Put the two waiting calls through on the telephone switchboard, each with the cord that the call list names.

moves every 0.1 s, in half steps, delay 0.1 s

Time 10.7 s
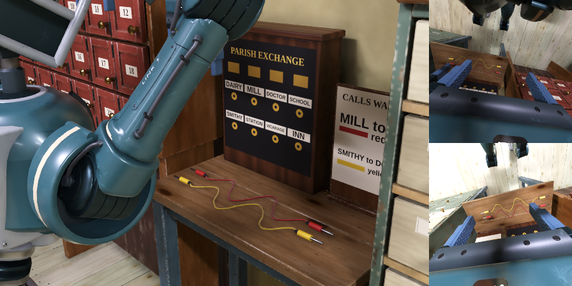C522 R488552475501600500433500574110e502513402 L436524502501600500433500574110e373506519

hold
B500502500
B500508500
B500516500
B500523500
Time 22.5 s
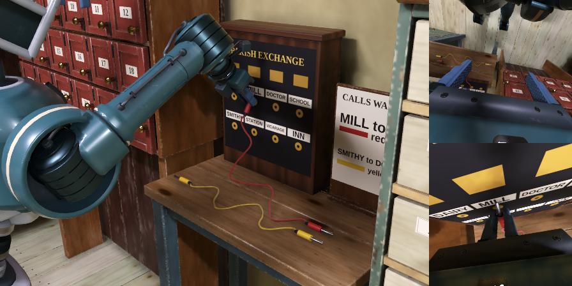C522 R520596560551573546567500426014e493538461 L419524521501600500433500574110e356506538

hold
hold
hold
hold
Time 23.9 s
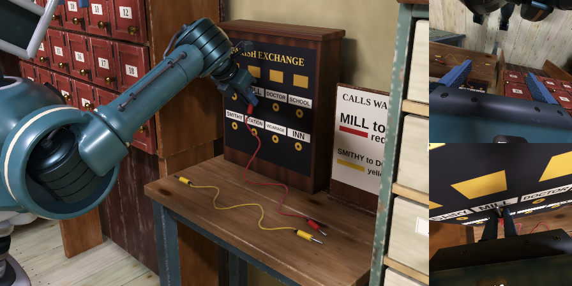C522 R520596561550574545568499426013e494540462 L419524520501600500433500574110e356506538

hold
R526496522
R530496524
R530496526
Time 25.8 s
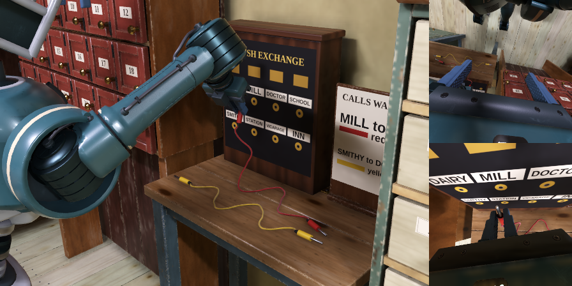C522 R511601555536578552583499445013e499539453 L419525521501600500433500574110e356506538

R471536492492464503500
R472536494492464505500
R474538494492462505500
R474538496492462503500
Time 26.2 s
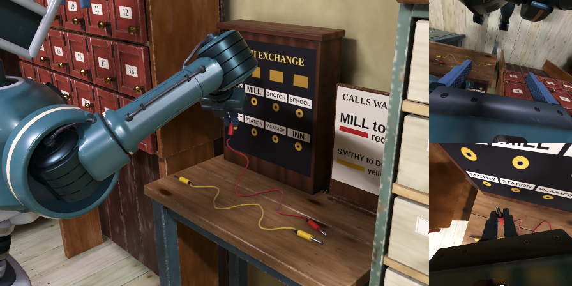C522 R505609553519581555595499470013e504544450 L419525521501600500433500574110e356506538

R476538496492462503500
R474538498492462503500
R476538498492462501500
R476540500492462499500
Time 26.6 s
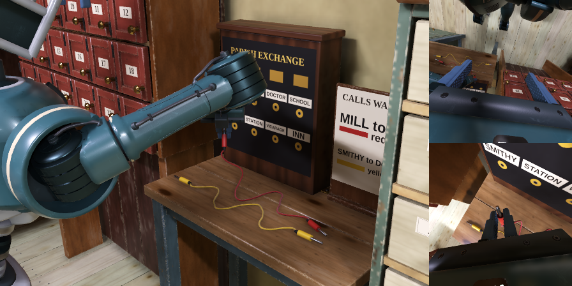C522 R499617552502585553600500497013e508553449 L419524520501600500433500574110e356506538

R476540502492462499500
R476540502494462500500
R476540502494462498500
R476540504492464499500
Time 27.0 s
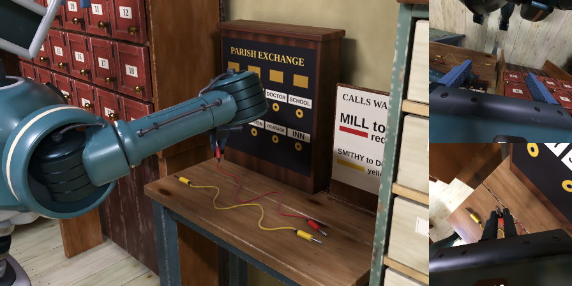C522 R494625552488588547597500525013e509561452 L419524521501600500433500574110e356506538

R476538508492464497500
R477538510494464496500
R477536514498466498500
R477534518502472502500
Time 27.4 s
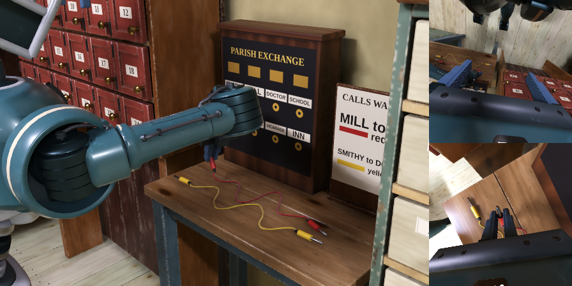C522 R489634553479590537587500550013e507569458 L419524521501600500433500574110e356506538

R479530521511482507500
R482526523517492513500
R481526521519496515500
R481526521521496515500
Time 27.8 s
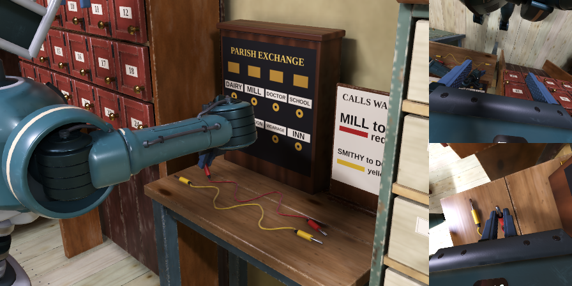C522 R485640557470588538578500562013e505578462 L419524520501600500433500574110e356506538

R483528521521496517500
R485526519521496517500
R491522513517496513500
R493514509511498507521
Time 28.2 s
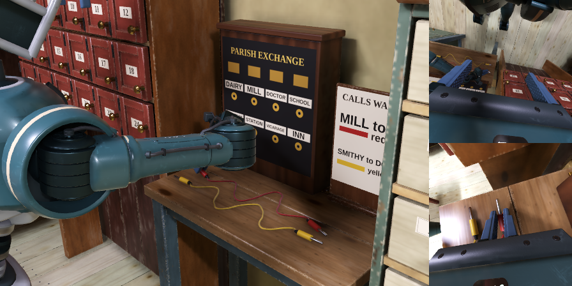C522 R481645561458576549576500565013e505588460 L419524520501600500433500574110e356506538

R496510504504500504500
R498506502502500502500
R500502500
hold
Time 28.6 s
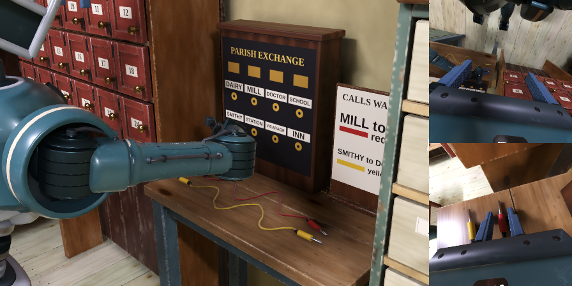C522 R480647562455572552575500566033e505592459 L419524520501600500433500574110e356506538

hold
hold
R506502496
R509504491
R513506487
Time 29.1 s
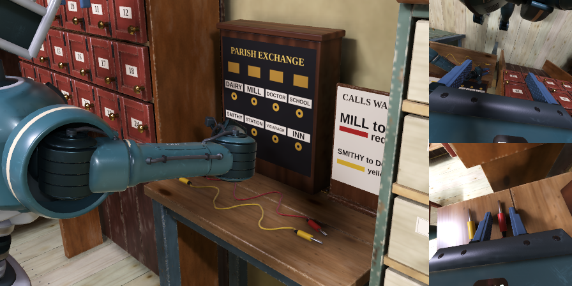C522 R480647562454572553575499566034e505592459 L419524521501600500433500574110e356506538

R513506485
R511506489
R508506493
hold
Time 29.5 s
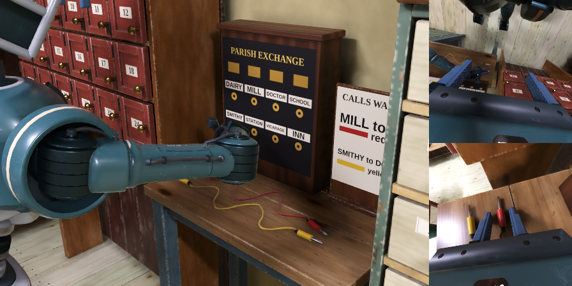C522 R481647560454571553575499566034e506592457 L419524520501600500433500574110e356506538

hold
R507504491
R509502487498500500466
R509500489
R504500494
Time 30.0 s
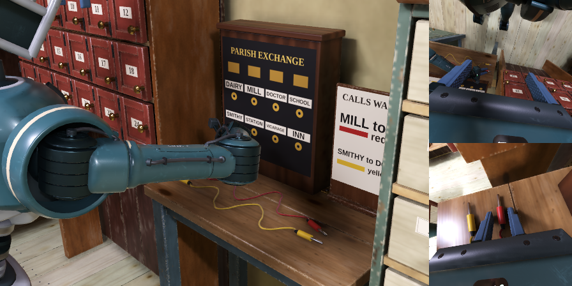C522 R483647559454571553575499566025e507592456 L419525520501600500433500574110e356506538

hold
hold
hold
hold
R500496500498504500500
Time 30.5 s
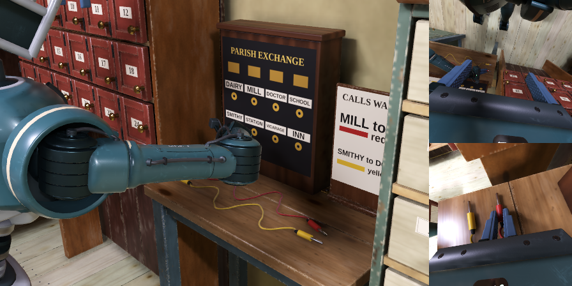C522 R483647559454572553575500566012e507592455 L419524520501600500433500574110e356506538

R500490500500510500500
R502476500500516500500
R506466500500522500500e515454481
R510452497500530498500e517436481
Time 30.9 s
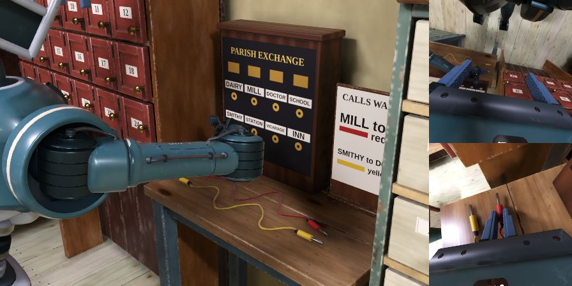C522 R483644559458572555579500561012e508589454 L419524520501600500433500574110e356506538

R512444495500536500500
R518440493500540500500
R519440491500540500500
R523438488500540500500
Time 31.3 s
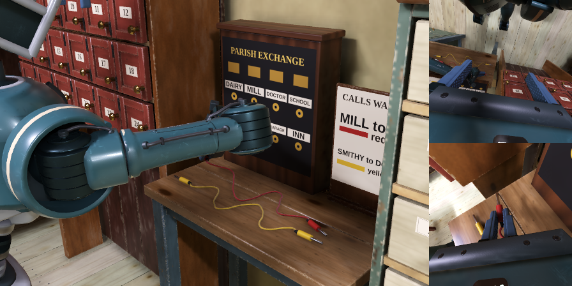C522 R486632557476572565593499536012e512574450 L419525520501600500433500574110e356506538

R525438488500540500500
R527438488500540500500e479406491
R527440486498540502500
R529442486498540502500
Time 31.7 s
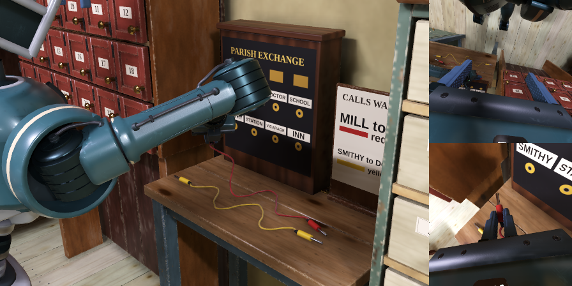C522 R492618554495572570600499508013e509554447 L419524520501600500433500574110e356506538

R531446486500540500500
R531448488500540500500
R531452488500540500500
R529454490500540500500
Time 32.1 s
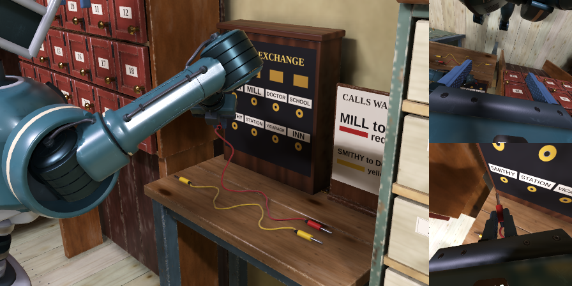C522 R498608552512572568598500483013e505542445 L419524520501600500433500574110e356506538

R529460490500540500500
R530464494500540500500e475470514
R528470496500540500500e473472520
R522478498500538500500e476480524
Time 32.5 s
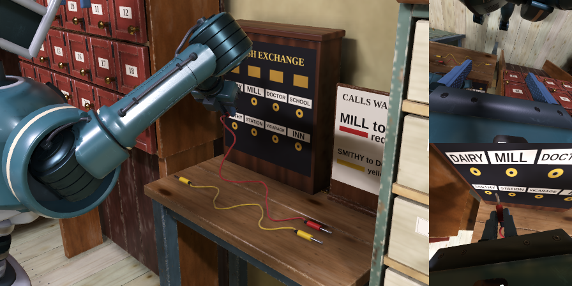C522 R505599550534572560587500451013e501535446 L419525520501600500433500574110e356506538

R520482501500534500500e478486526
R516490501500530500500
R512494503500524500500
R508498503500516500500
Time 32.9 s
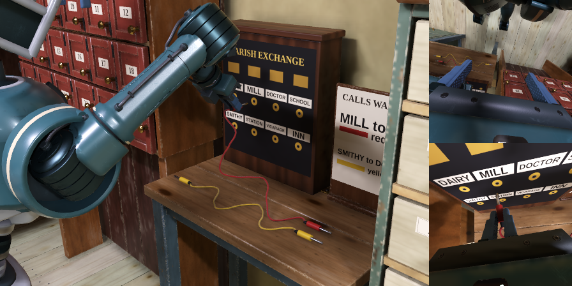C522 R509596550548572551573500431013e496532451 L419524520501600500433500574110e356506538

R504500502500508500500
R502500500500504500500
hold
hold
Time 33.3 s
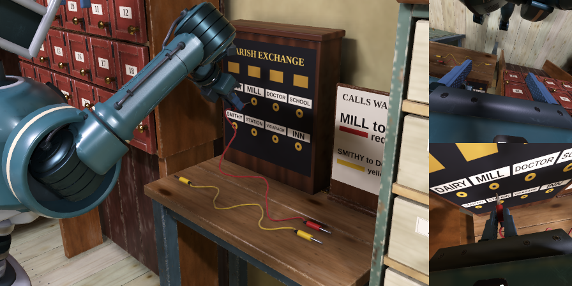C522 R510595551551572548568500427013e494532454 L419524520501600500433500574110e356506538

R504500504
R508502505
R511502509
R511500511
R513500513
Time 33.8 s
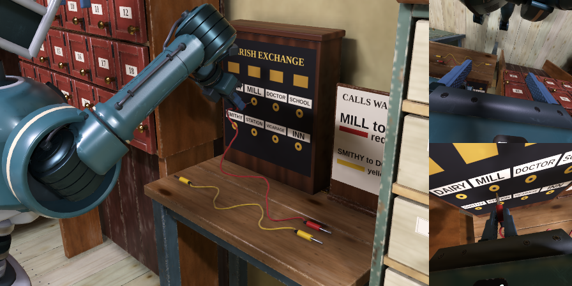C522 R511596552551572548569500427013e494533454 L419524520501600500433500574110e356506538

R517500515
R519500517
R525500518
R527502520
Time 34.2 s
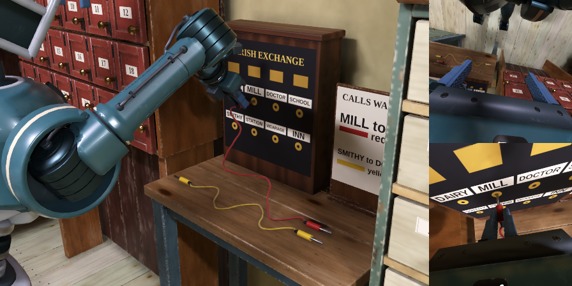C522 R514595555550572548569500428013e495535457 L419524520501600500433500574110e356506538

R527502518
R529502520
R534504522
R527504516
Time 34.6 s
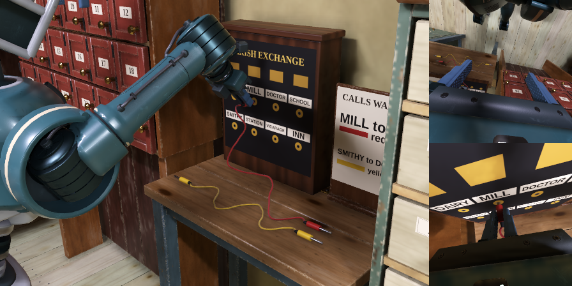C522 R517595559550573547569500428013e495538459 L419524520501600500433500574110e356506538

hold
hold
hold
R514502503
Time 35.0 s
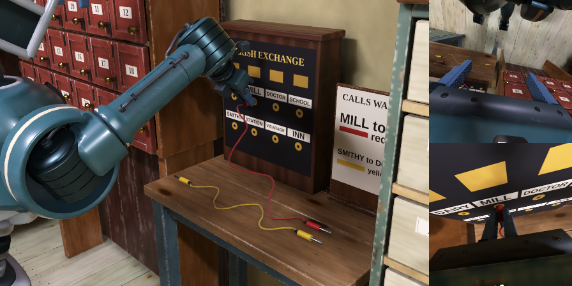C522 R518595559550573547569500428013e495539460 L419524520501600500433500574110e356506538

R508502497
R504502494
R499502492
hold
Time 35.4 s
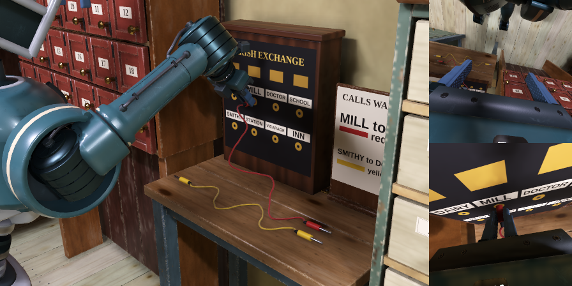C522 R518595559550572548569500428013e495538459 L419525521501600500433500574110e356506538

hold
hold
R500498498500500500500
hold
hold
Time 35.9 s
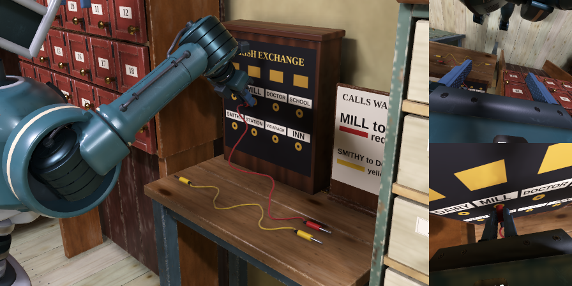C522 R518595559550572548569501428013e495538459 L419525521501600500433500574110e356506538

hold
R500500500500500500500
hold
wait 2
R500500500500500500510
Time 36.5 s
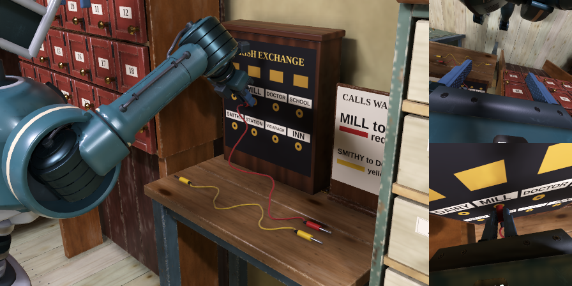C522 R518595559550572548569501428013e495538459 L419524520501600500433500574110e356506538

R500500500500500500507
hold
hold
R498500498500502500516
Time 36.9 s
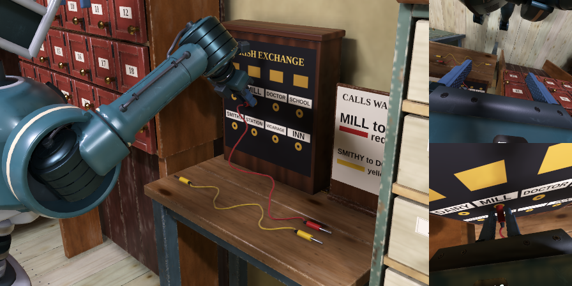C522 R518595559550572548569501428020e495538459 L419524520501600500433500574110e356506538

R493496488500506500500
R486490477498510498500
R478484465498518498500
R471482454500524500500
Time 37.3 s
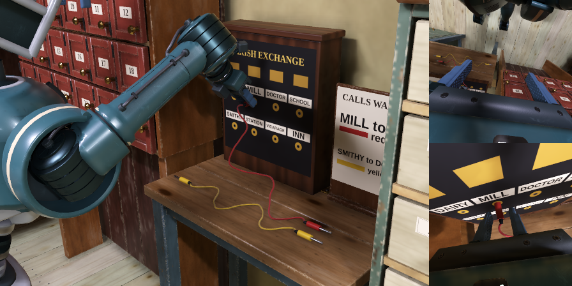C522 R517594557552572546566500425036e494536458 L419525521501600500433500574110e356506538

R472480438500530500500
R479484423500536500500
R490494416500538500500
R502504412498540500500e490474475
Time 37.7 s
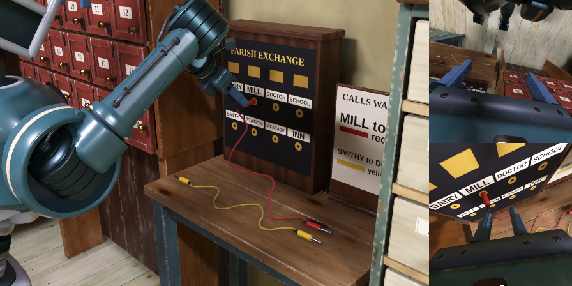C522 R512591546560572536552500414036e491529454 L419524520501600500433500574110e356506538

R516514409498540500500e496480472
R526522406498540500500e504488470
R536530407500540502500e526510466
R542536407500540500500e542528465
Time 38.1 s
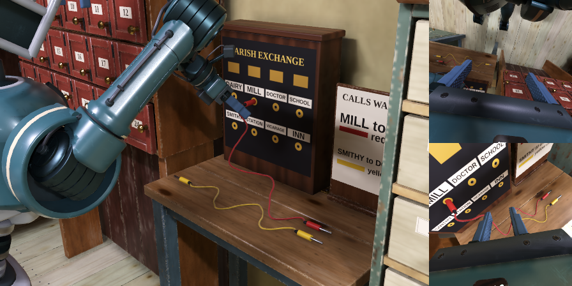C522 R514592527568572517525500403036e491525448 L419524520501600500433500574110e356506538

R548544410498538500500e552542464
R552550414498538500500e554554464
R556554418498540500500e552560466
R557558422500540500500e548566469
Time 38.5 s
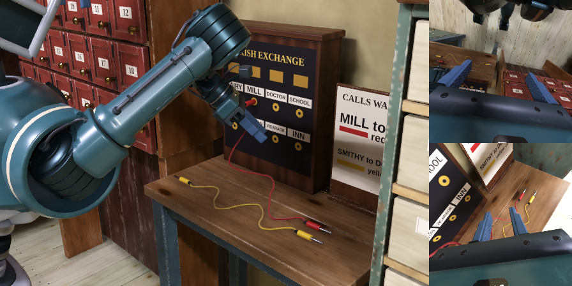C522 R525602506569572495493500400036e501533440 L419524520501600500433500574110e356506538

R555560430500538500500
R556564438498538500500
R553564450498538498500e524554498
R549568457500540498500e524564504
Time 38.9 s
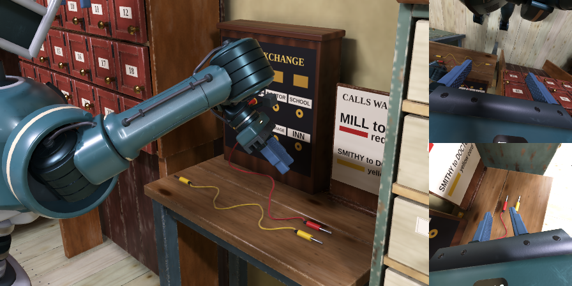C522 R536613492565572478468500405036e509545435 L419524520501600500433500574110e356506538

R544566467500538500500e515556517
R535558482500534500500e508548526
R524548492500528500500e504542528
R516538499500520500500e500530528
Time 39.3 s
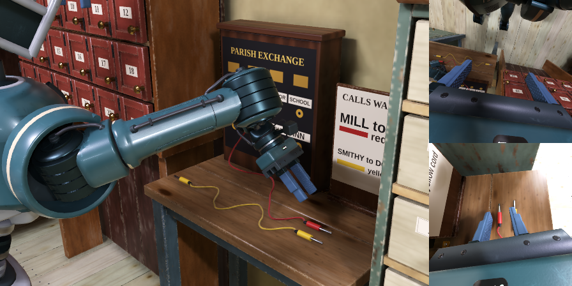C522 R548629484555572458440500420036e513557439 L419525520501600500433500574110e356506538

R510526503500514500500
R504514504500508500500
R502506502
hold
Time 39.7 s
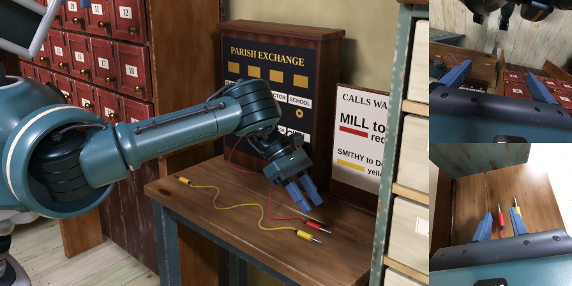C522 R550635484550572452431499428036e513562443 L419524521501600500433500574110e356506538

R500500500
hold
R500502500
R504510502
R506520504
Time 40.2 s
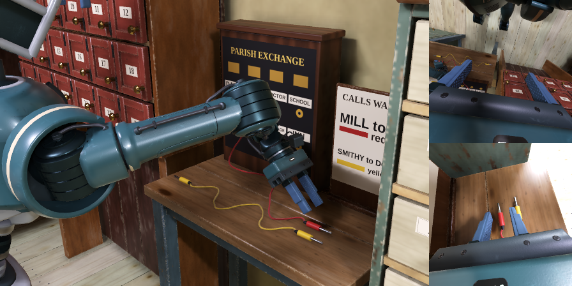C522 R550635484550572452431500428036e513563443 L419524520501600500433500574110e356506538

R506534504500498500500
R504544504e503534508
R502542502e504540502
R502532500e504534502
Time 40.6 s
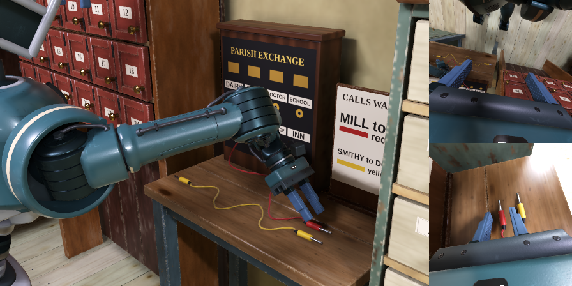C522 R551640485550572452431500427036e513567445 L419524520501600500433500574110e356506538

R502520500
R500514500
hold
hold
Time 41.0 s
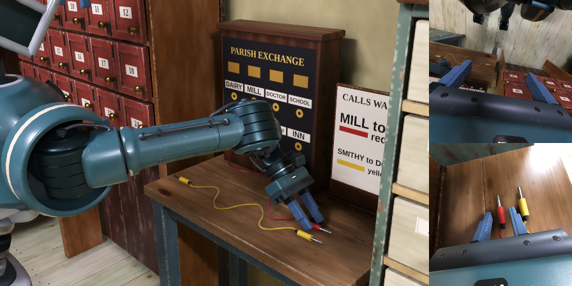C522 R552647485550572452432500427036e513572445 L419524520501600500433500574110e355506538

hold
R500502500
R500504500500500500464
hold
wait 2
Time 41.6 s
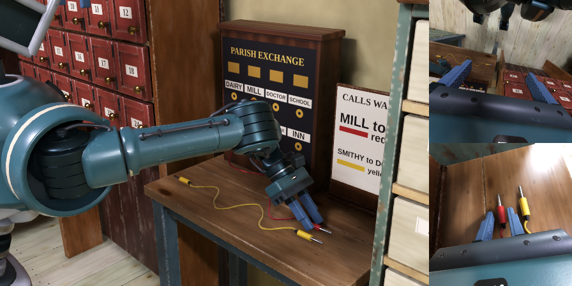C522 R552647486551572453432501427024e513572446 L419524521501600500433500574110e355506538

hold
hold
hold
R500500498498498502500
R500494498498492500500
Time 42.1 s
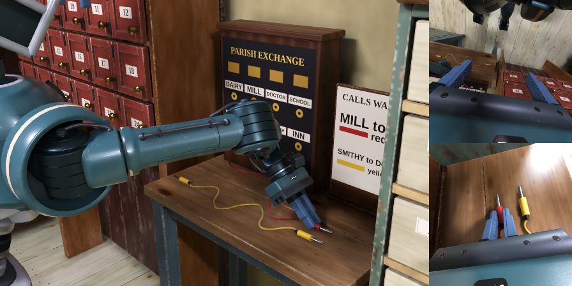C522 R552647486551572453432501427012e513572446 L419525521501600500433500574110e355506538

R498480502500484500500
R496468506500476500500
R495460512500470500500
R493458519500466500500
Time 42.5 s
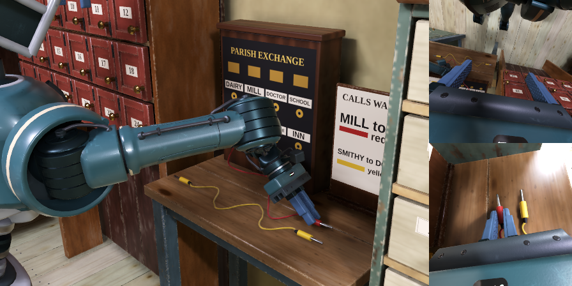C522 R551644486555572457438500421012e514569442 L419524520501600500433500574110e355506538

R488456525500462500500
R484458529500462500500
R482462535500462502500
R483464537500462502500
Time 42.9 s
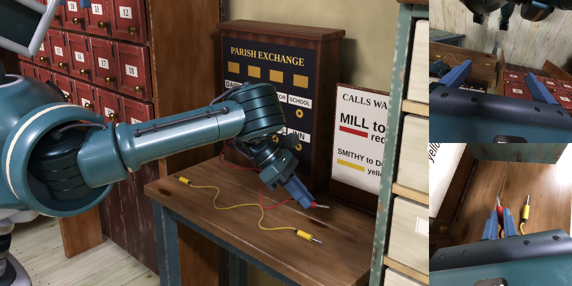C522 R549636490564572473461500408012e514562437 L419524520501600500433500574110e355506538

R481466541500462500500e493470490
R479470544502462500500
R477472546500462500500
R479474546500462500500
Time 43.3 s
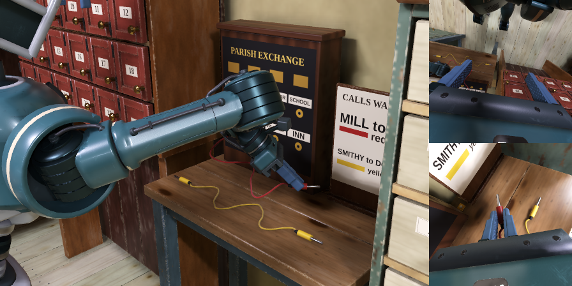C522 R544627499569572494492500400012e513556434 L419525521501600500433500574110e356506538

R479478546500462500500
R481480545502462500500
R483482543502462500500
R485484541500462500500
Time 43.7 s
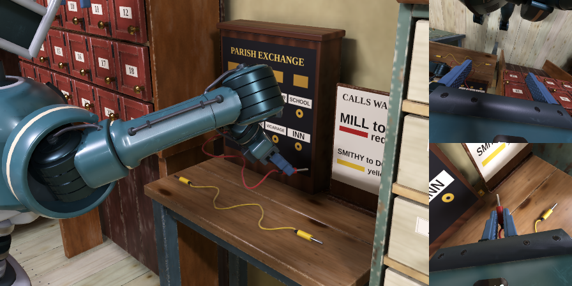C522 R539622509568572514520500402012e513553433 L419524520501600500433500574110e356506538

R489486539500462500500e499490488
R491488537500462502500
R496492532500464502500
R500494526500466500500
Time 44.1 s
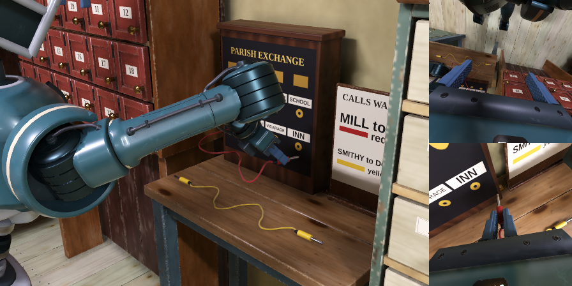C522 R536619517561572532547500412012e513552430 L419524520501600500433500574110e356506538

R501498520500472500500
R503498514502478500500
R505500508502484500500
R504500504500490500500
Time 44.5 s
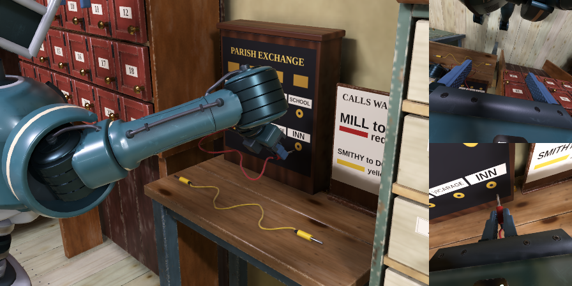C522 R536618522554572544563500422012e514553426 L419524520501600500433500574110e356506538

hold
hold
hold
R502500504
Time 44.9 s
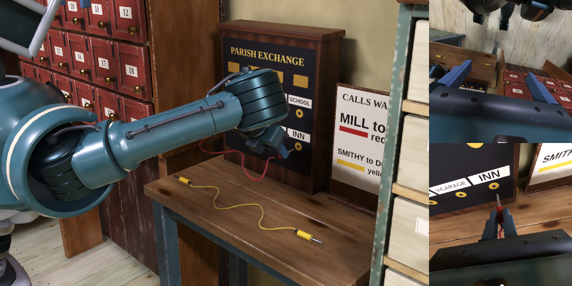C522 R536618523551572547568500427012e514553425 L419524520501600500433500574110e356506538

R507498512500498500500
R511498515e497494514
R513498515
R515498517
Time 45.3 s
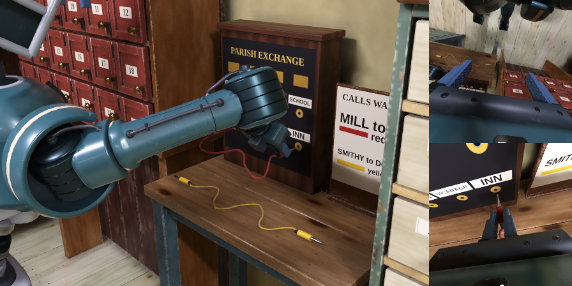C522 R538618525551572548569500427012e514553427 L419525520501600500433500574110e356506538

R517500517
R519500517
R521500519
R521500521
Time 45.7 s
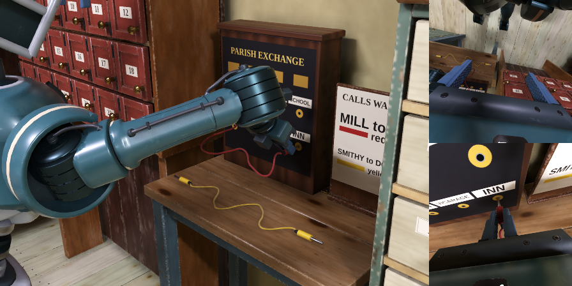C522 R542618529551572548569500427012e513554430 L419524520501600500433500574110e356506538

R524500522500500500500
R526500522
R530502526
hold
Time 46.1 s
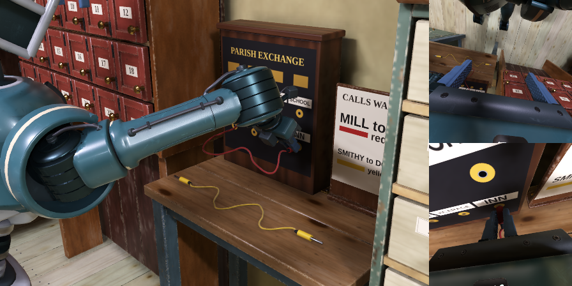C522 R545618532550573547568500427012e513555434 L419524520501600500433500574110e356506538

R517500515
hold
hold
R509500509
R502500504
